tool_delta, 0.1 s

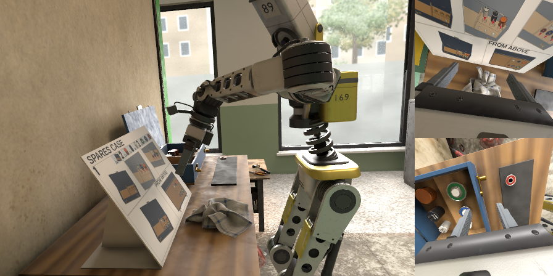R -39 281 1393, -1 100 0, 99 1 -10, 56. L -78 223 775, -42 91 5, 11 0 99, 110. Base. Camera 403, -1 19 98, 100 6 0

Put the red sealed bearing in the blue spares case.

R515546509499500500500 L500500500 B500500500
